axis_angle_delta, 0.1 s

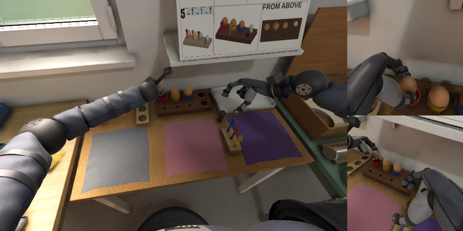R 470 -291 193, 2 48 -88, 99 8 7, 66, tips 15 6 124, 24 87 125, 6 87 125, -10 40 66, -21 39 60. L 687 -45 99, 34 -45 -83, -88 -47 -10, 35, tips 16 -17 125, 23 -66 125, 6 -67 125, -10 -43 56, -22 -42 51. Base. Head -10 52. Camera 124 -13 609, 61 -11 -79, -17 -98 0

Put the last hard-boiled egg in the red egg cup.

right position: 0.0 0.0 0.0; gripper: 6.5; thumb: 0.0 0.1 0.0; index: 0.0 0.0 0.0; middle: 0.0 0.0 0.0; ring: 0.0 0.0 -0.1; little: 0.0 0.0 0.0
left position: 0.0 -0.6 0.0; rotation: -0.60 -0.21 0.77 0.1; gripper: 2.0; thumb: 0.0 -1.1 -0.1; index: -0.1 0.4 -0.1; middle: 0.0 0.5 -0.2; ring: -0.1 0.1 0.1; little: 0.0 0.0 0.0
